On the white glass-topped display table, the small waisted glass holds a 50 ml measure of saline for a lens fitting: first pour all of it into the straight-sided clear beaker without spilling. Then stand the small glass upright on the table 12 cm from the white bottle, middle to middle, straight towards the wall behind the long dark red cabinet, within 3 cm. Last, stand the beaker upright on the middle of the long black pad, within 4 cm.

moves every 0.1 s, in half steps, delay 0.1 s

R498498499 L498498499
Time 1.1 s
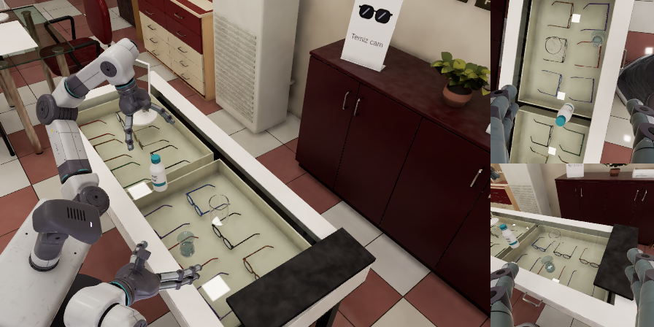C542 R459693380540546579589503454126t500425646i512574647m488574647e421730267 L430684488529596494430517431126t500575645i512426647m488426647e345688520

R496492499 L496494499e510496507
R493482500e499494504 L493484500e521496519
R491470499500500497500e494484508 L490472500500500497500e525488530
R493462500e487474508 L493464500e524476532
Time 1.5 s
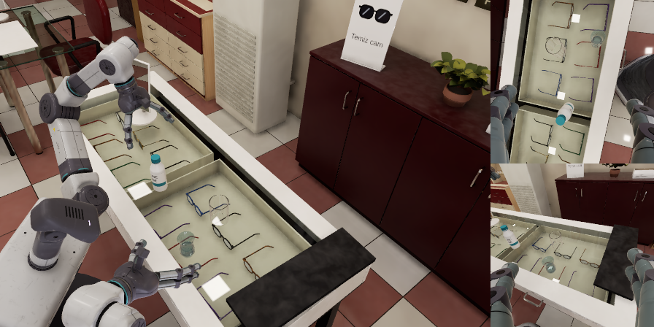C542 R458690380540546579589503454126t500425646i512574647m488574647e421728268 L429682488529595494430517431126t500575645i512426647m488426647e348688523

R493454500e481464506 L493456500e521460529
R496448499e480458508 L494448498e522450525
R497442498e481454509 L495442497e519444518
R498450499e480456508 L498448499e511446515
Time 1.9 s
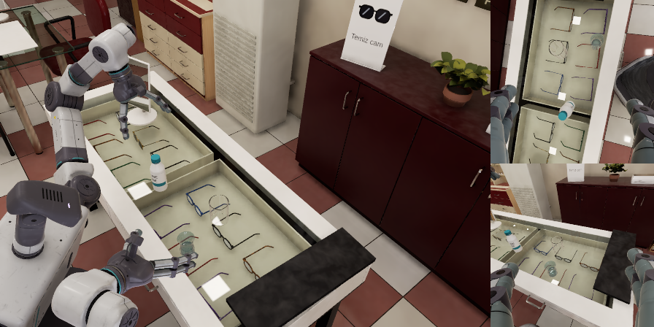C542 R457680380540545579589502454126t500425646i512574647m488574647e418721269 L428672488530595494430518431126t500575645i512426647m488426647e350681528

R498456499e478460504 L498456499e505448513
R498458499501500498500e478460504 L498458499501500498500e502448511
R497456498e479460505 L497454498e502448511
R497456498e481460506 L497454498e501448508
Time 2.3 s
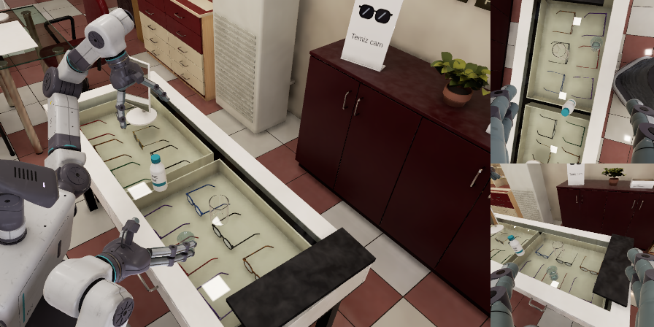C542 R457670380541545580589502454126t500425646i512574647m488574647e412709270 L428662488530595495430518431126t500575645i512426647m488426647e351668531

R498454499e481458506 L500456497e500446507
R498460499e479458505 L500460497e500448507
R498458499e481458506 L498458499e498448506
R500458497e483458507 L498456499e497448505
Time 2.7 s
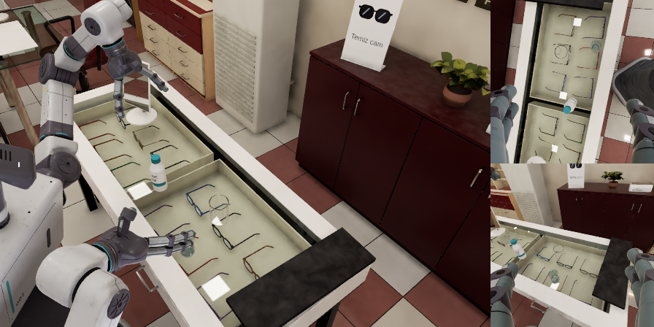C542 R457662380541545580589502454126t500425646i512574647m488574647e409702271 L428654488530595495430518431126t500575645i512426647m488426647e351660532

R500460497e483460507 L498458499e497450505
R500460497e483460507 L500458497e498448503
R498456499e484456509 L500456497e498446503
R498460499e485458507 L498460499e498448503
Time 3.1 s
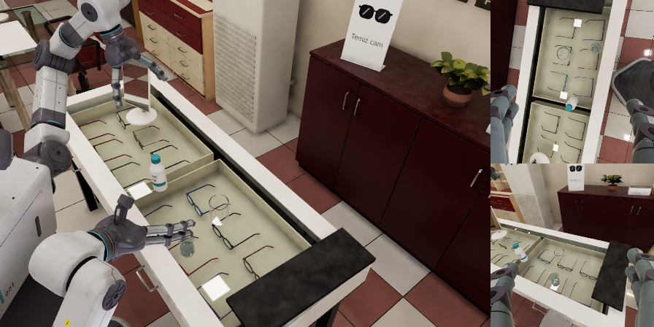C542 R457653380540545580589502454126t500425646i512574647m488574647e405693272 L428645488530595495430518431126t500575645i512426647m488426647e349649533

R500460497e485460507 L498460499e498450503
R500460497e485458507 L500458497e499448502
R500458497e487458508 L500456497500500500500e497446500
R500458497499500502500e489460509 L500456497e497448500
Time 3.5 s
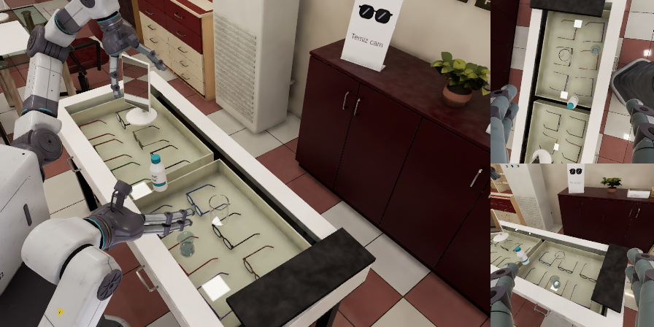C542 R458645380540545580589502454126t500425646i512574647m488574647e401684273 L429637488530595495430518431126t500575645i512426647m488426647e349638534

R500458497e489458509 L500456497e500448500
R500462497e488462506 L500460497500500500500e499452502
R500462497e488464506 L501462498e500452500
R500466497e488466506 L501466498e500456503
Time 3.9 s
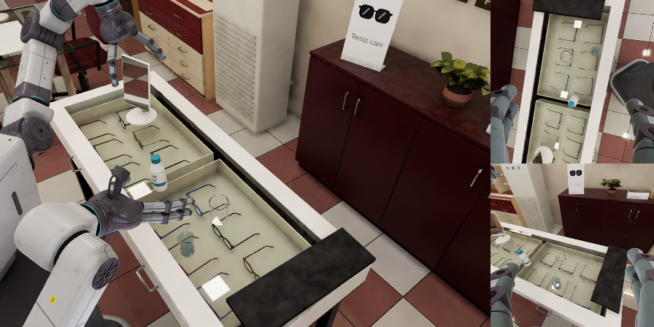C542 R458636380540546579589502454126t500425646i512574647m488574647e398673275 L429628488530595495430518431126t500575645i512426647m488426647e348625534

R501474498502502501500e488472504 L500474497499500502500e501464506
R501486498e492484504 L500484497e505478503
Le506492502
hold
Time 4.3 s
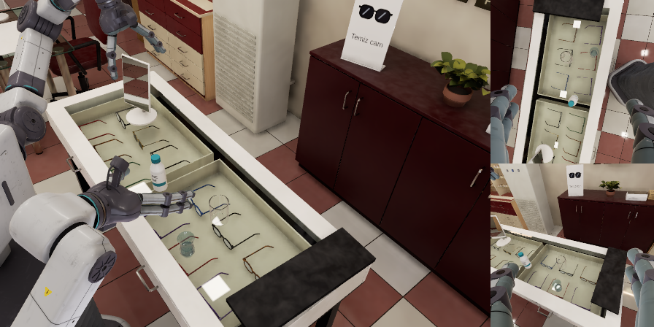C542 R459633380540546579588503453126t500425646i512574647m488574647e396669276 L430625488529596494430517430126t500575645i512426647m488426647e348620535

hold
hold
hold
L503504500498500499500t500497500i500504500m500504500
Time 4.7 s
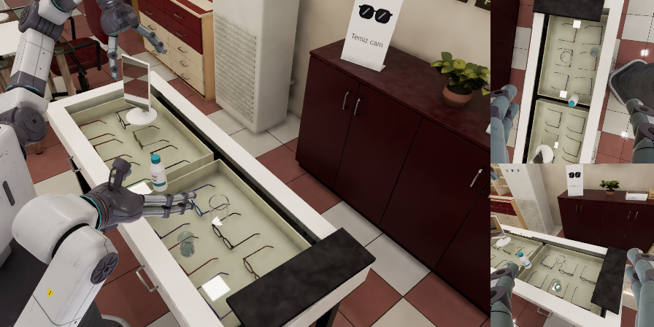C542 R459633380540546579588503453126t500425646i512574647m488574647e396669276 L430625488529596494430517431126t500575645i512426647m488426647e348621535

L514518500495502497500t500491500i500509500m500509500
L531536497490502493500t500488500i500512500m500512500
L545550492486502492500t500489500i500511500m500511500
L556562483486502492500t500492500i500511500m500511500
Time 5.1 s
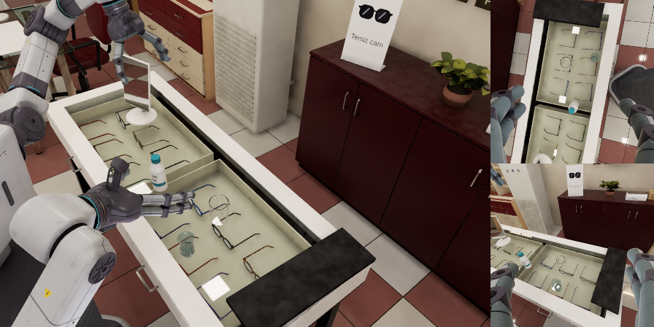C542 R459633380540545579588503453126t500425646i512574647m488574647e396669276 L435631488532594489430515430111t500565646i512437647m488437647e351625538

L560570474486504492500t500494500i500511500m500511500
L559574468485504490500t500495500i500511500m500511500
L557576464485502490500t500494500i500511500m500511500
L554580462486502492500t500493500i500504500m500504500
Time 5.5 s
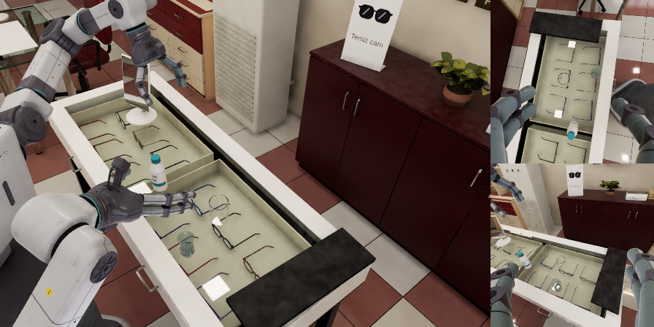C542 R459633380540546579588503453126t500425646i512574647m488574647e396669276 L449646482537590478429512431090t500557646i512450647m488450647e358636541

L550580464487502494500t500492500i500504500m500504500
L544584462487502491500t500491500i500503500m500503500
L539588461487502491500t500498500i500505500m500505500
L534588462489502492500t500502500i500501500m500501500e539600503
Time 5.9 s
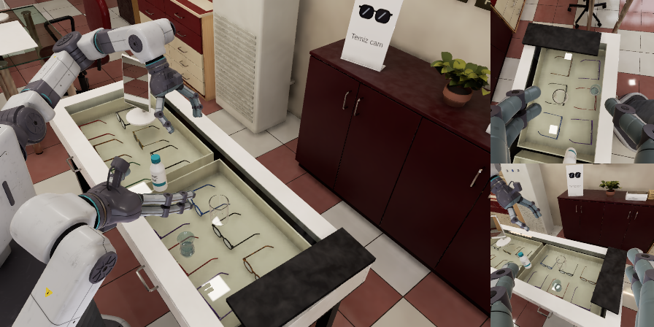C542 R459633380540546579588503453126t500425646i512574647m488574647e396669276 L460665474541586469428509431076t500547646i512455647m488455647e364647543

L528592463489502492500t500498500e538628495
L521596463487502494500t500492499i500506499m500506499
L513598470489500495500t500498500i500499500m500499500
L505598469490502493500t500497500i500502500m500502500
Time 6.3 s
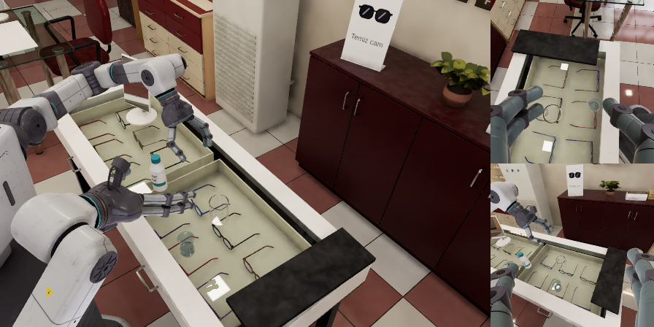C542 R459633380540546579588503453126t500425646i512574647m488574647e396669276 L467686467544581461428505431069t500544646i512459646m488459646e371671542

L496600471490502493500t500501500i500497500m500497500
L489598473490502493500
L486602475490502493500
L478598480490502493500
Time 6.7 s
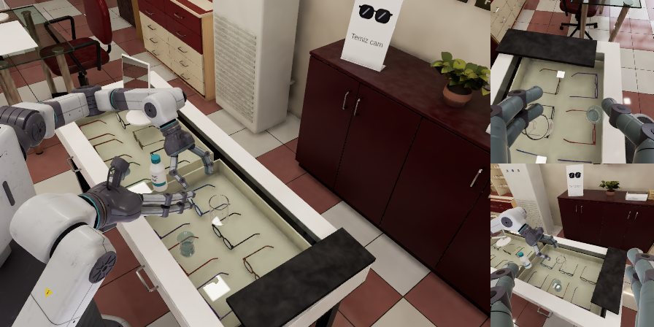C542 R459633380540546579588503453126t500425646i512574647m488574647e396669276 L466710460547575453427504432071t500545646i512456646m488456646e364694537

L471602482491502496500
L464596485491502496500
L458600487492500494500
L452594491493500495500e422546468
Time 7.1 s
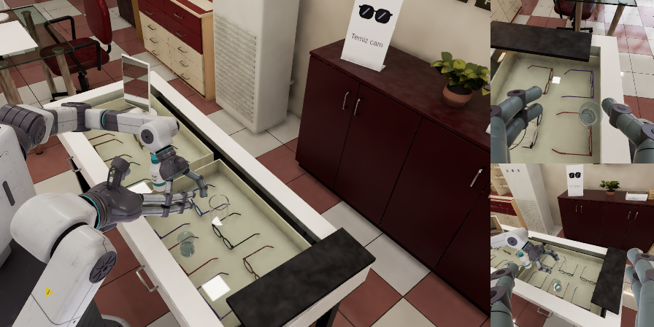C542 R459633380540546579588503453126t500425646i512574647m488574647e396669276 L461729457549570448426501433072t500545646i512456646m488456646e353704533

L449590493495502497500e425538467
L449580496495502497500
L455568498
L471544497
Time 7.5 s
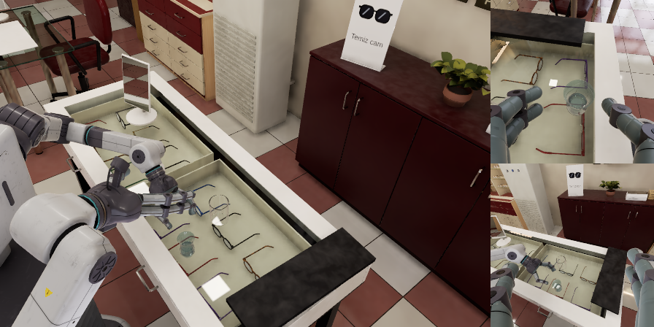C542 R459633380540546579588503453126t500425646i512574647m488574647e396669276 L450748456550567445426501433072t500545646i512456646m488456646e336712527

L481530496
L492512497
hold
L497496498
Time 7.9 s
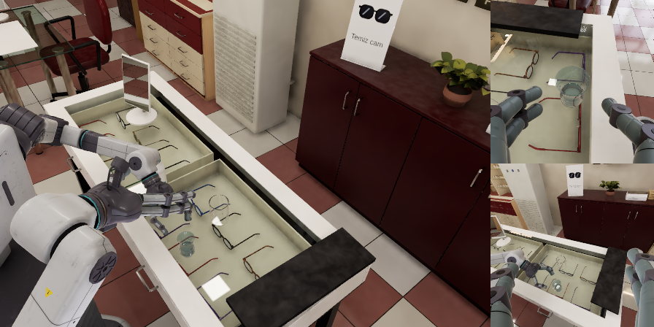C542 R459633380540546579588503453126t500425646i512574647m488574647e396669276 L447754456550567445426501433072t500545646i512456646m488456646e331713525

hold
L498498499
L501506496t500496500i500503500m500503500
L504516491500498500500t500498500i500502500m500502500
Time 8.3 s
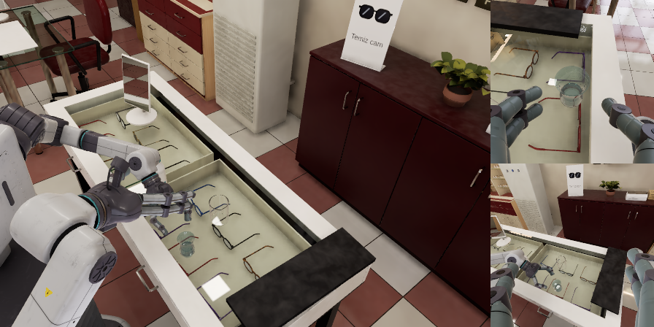C542 R459633380540545579588503453126t500425646i512574647m488574647e396669276 L447754455550567445426501433072t500545646i512456646m488456646e331713525

L510532482t500496500i500504500m500504500
L517546475498498499500
L525550468498498499500t500495500i500505500m500505500
L528548466t500495500i500505500m500505500e533540470
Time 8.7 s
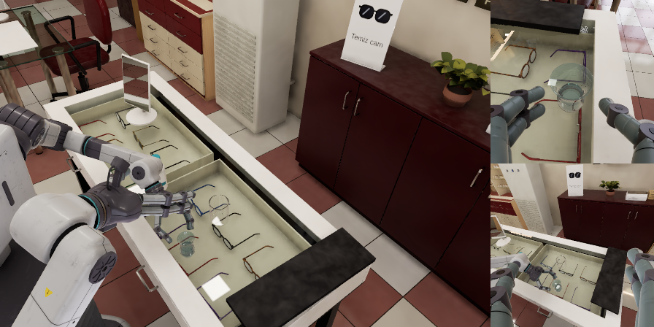C542 R459633380540546579588503453126t500425646i512574647m488574647e396669276 L450762451551566445426500432064t500541646i512460646m488460646e334716522

L522534472t500495500i500505500m500505500
L514520480t500498500i500502500m500502500
L508510489t500492498i500506499m500506499
L503504495t500498500i500502500m500502500
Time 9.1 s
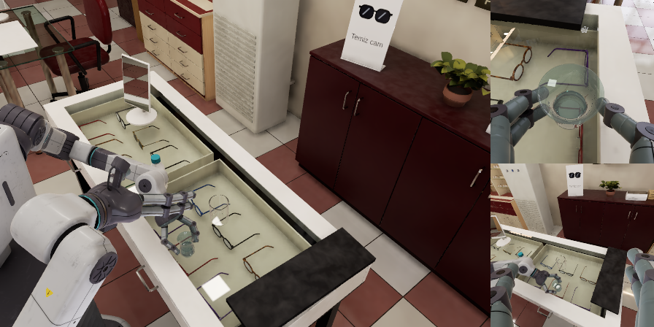C542 R459633380540546579588503453126t500425646i512574647m488574647e396669276 L455770446551566445427500432055t500536646i512464646m488464646e340723517

Lt500493499i500505500m500505500
R498498499 L498498499t500503501i500499501m500499501
Lt500498500i500502500m500502500
Lt500496500i500505500m500499500
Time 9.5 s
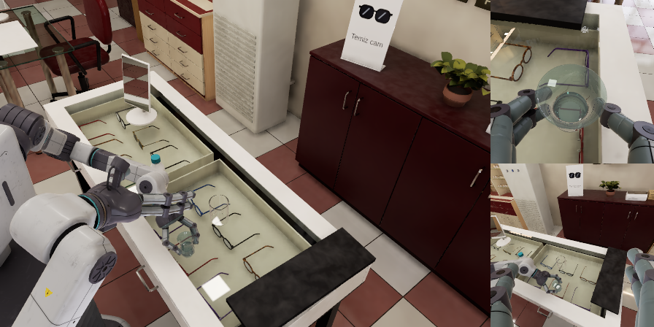C542 R459633380540545579588503453126t500425646i512574647m488574647e396669276 L456770446551566445427500432048t500532645i512468647m488467647e340723517

Lt500495500i500505500
Lt500496500i500505500
Lt500501500i500505500
Lt500501500i500505500
